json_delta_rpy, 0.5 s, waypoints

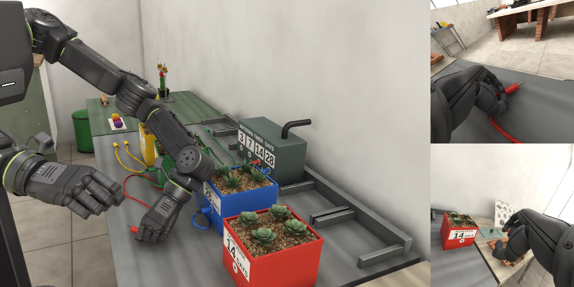R 573 -142 1020, 54 34 -77, 84 -12 53, 11, tips 14 23 91, 15 56 91, 5 37 63, -8 34 55, -18 33 50. L 492 28 819, -44 -3 -90, -7 100 0, 0, tips 14 -31 91, 16 -44 92, 5 -38 52, -8 -37 47, -19 -36 43. Base. Camera 871 -468 1300, -36 85 -38, 92 39 1

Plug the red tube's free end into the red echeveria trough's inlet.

{"right": {"position": {"x": 0.0, "y": 0.2, "z": 0.0}, "rotation": {"roll": -0.1, "pitch": 0.0, "yaw": 0.0}, "thumb": {"thumb_x": 0.2, "thumb_y": -0.5, "thumb_z": -0.1}, "index": {"index_x": 0.0, "index_y": -0.1, "index_z": 0.0}, "middle": {"middle_x": 0.2, "middle_y": 0.0, "middle_z": 0.4}, "ring": {"ring_x": 0.0, "ring_y": 0.1, "ring_z": -0.5}, "little": {"little_x": 0.2, "little_y": -0.1, "little_z": -0.2}}, "left": {"position": {"x": 0.0, "y": 0.0, "z": 0.4}, "grip": 0.13, "thumb": {"thumb_x": 0.3, "thumb_y": 8.9, "thumb_z": -0.1}, "index": {"index_x": -1.6, "index_y": -12.7, "index_z": -0.6}, "middle": {"middle_x": 0.0, "middle_y": 2.1, "middle_z": 8.8}, "ring": {"ring_x": 0.0, "ring_y": 2.9, "ring_z": 5.0}, "little": {"little_x": 1.0, "little_y": 3.0, "little_z": 6.2}}, "base": {"forward": 0.1, "left": 0.0, "turn_left": 0.0}}
